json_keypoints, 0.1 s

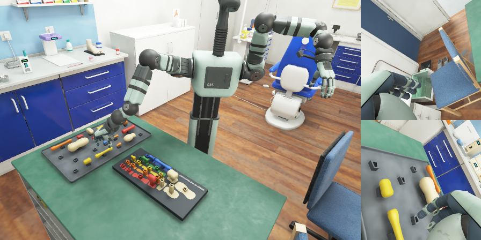R 403 -582 94, -6 1 -100, -26 -97 1, 33, tips 13 8 104, 13 70 105, 6 37 63, -8 34 55. L 435 352 429, 0 0 -100, -100 0 0, 81, tips 13 10 103, 18 -89 104, 3 -89 105, -11 -90 102. Base. Camera 1260 -281 796, -84 7 -54, 5 100 5
{"right": {"points": [410.3, -582.6, 213.7, 409.8, -556.0, 93.8, 396.3, -607.1, 94.2], "thumb": [13.1, 8.1, 104.1], "index": [12.9, 70.0, 105.1], "middle": [5.6, 37.0, 62.5], "ring": [-8.4, 34.0, 55.5]}, "left": {"points": [435.7, 352.0, 548.6, 385.2, 352.0, 428.7, 485.8, 352.0, 428.5], "thumb": [12.6, 10.3, 103.3], "index": [17.7, -89.0, 104.3], "middle": [3.4, -89.5, 105.3], "ring": [-10.5, -90.1, 102.1]}, "base": [0.0, 0.0, 0.000]}

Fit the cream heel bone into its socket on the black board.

{"right": {"points": [384.5, -631.5, 214.2, 390.7, -606.7, 94.0, 369.5, -655.1, 94.6], "thumb": [13.2, 7.8, 104.1], "index": [12.9, 70.2, 105.1], "middle": [5.6, 37.0, 62.6], "ring": [-8.4, 34.0, 55.6]}, "left": {"points": [435.8, 351.8, 548.7, 385.3, 351.7, 428.8, 485.9, 351.6, 428.6]}}
